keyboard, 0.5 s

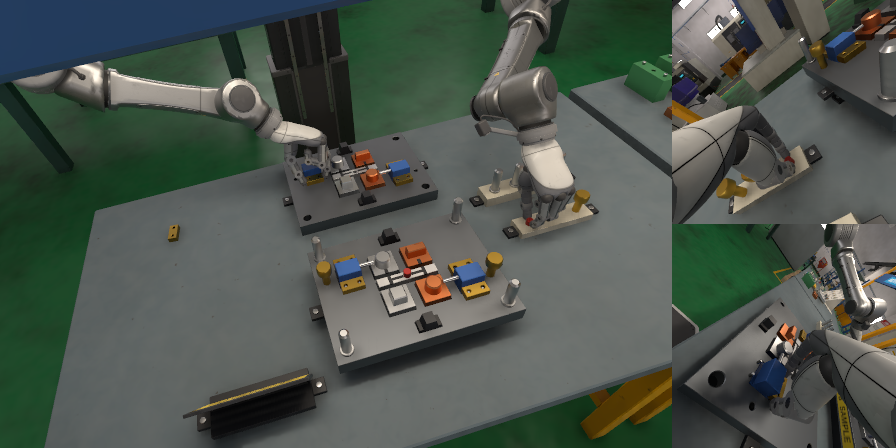R -116 597 690, 10 96 -25, 97 -3 26, 21, tips 14 22 134, 16 72 135, 7 48 67, -11 47 60. L 309 611 528, 1 100 -4, -27 4 96, 0, tips 17 -39 133, 17 -62 135, 7 -47 74, -11 -43 65. Base. Camera 643, -8 74 67, 99 11 0

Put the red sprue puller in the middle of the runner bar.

R> r1 z2 thumb -2 -35 11 index -6 34 14 L> r17 w1 thumb -1 7 4 index -1 -5 3 middle 0 0 -4 ring 0 -1 -3
